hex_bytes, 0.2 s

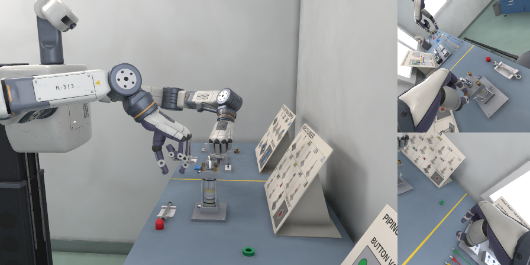R -59 244 784, 0 100 0, 100 0 9, 12, tips 15 28 124, 16 66 126, 7 44 74, -10 40 66, -22 39 60. L 58 342 1166, 0 100 -1, 32 1 95, 0, tips 15 -36 124, 16 -57 125, 7 -45 63, -10 -42 56, -22 -42 51. Base. Camera 517, 0 20 98, 100 1 0

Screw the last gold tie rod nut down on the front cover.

800800800800800800DFF8008008008008008008008008008008008008008008008028038058027FF759FEE7F387B8247F4799824800800800800800800800800800800800800
